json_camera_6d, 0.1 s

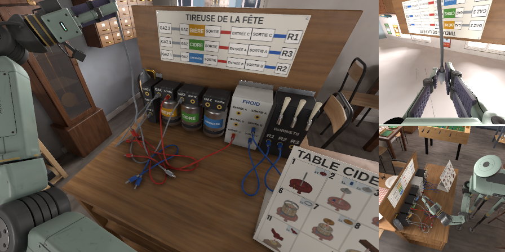R -208 -304 419, 76 -56 33, -62 -49 61, 15. Base. Camera 564, 0 -78 -63
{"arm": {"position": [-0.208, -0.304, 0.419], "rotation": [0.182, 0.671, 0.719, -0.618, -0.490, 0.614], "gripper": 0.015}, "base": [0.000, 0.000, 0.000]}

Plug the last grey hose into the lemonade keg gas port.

{"arm": {"position": [-0.196, -0.344, 0.380], "rotation": [0.228, 0.629, 0.744, -0.633, -0.484, 0.604], "gripper": 0.000}, "base": [0.000, 0.000, 0.000]}
